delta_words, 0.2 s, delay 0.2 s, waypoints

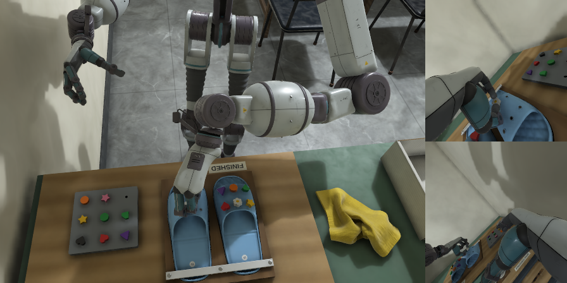R -300 715 679, 75 25 -61, -61 -9 -79, 119, tips 21 -14 152, 30 130 154, 6 130 155. L -23 776 323, 2 94 -33, 32 31 90, 6, tips 25 -38 133, 27 -74 136, 9 -55 79. Base. Camera 875, 3 83 56, 100 -4 0

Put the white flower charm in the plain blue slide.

R down 1i500500500 L left 1 down 4 tipaway 0 close 6t500495498i501505498m500500500 B500500500
